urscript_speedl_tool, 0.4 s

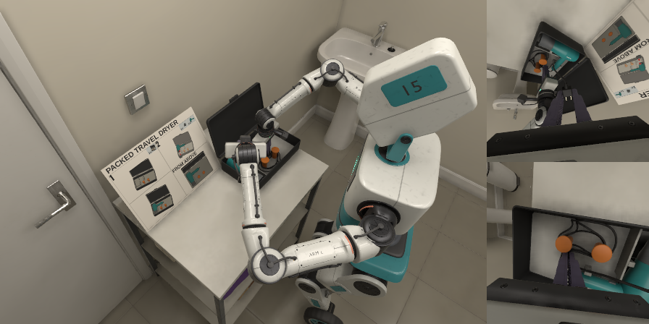R 129 1072 936, 12 97 23, -60 25 -76, 3. L 20 851 773, -2 64 77, -100 0 -3, 23. Base. Camera 1106, 2 78 63, 100 -2 0

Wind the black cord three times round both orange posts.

speedl(in_tool([0.004, -0.094, 0.008, -0.25, -0.14, -0.02]), a=5) # right
rq_move(255) # right
speedl(in_tool([-0.075, -0.051, 0.067, 0.14, 0.03, 0.13]), a=5) # left
rq_move(255) # left
set_base([0.000, 0.000, 0.000])
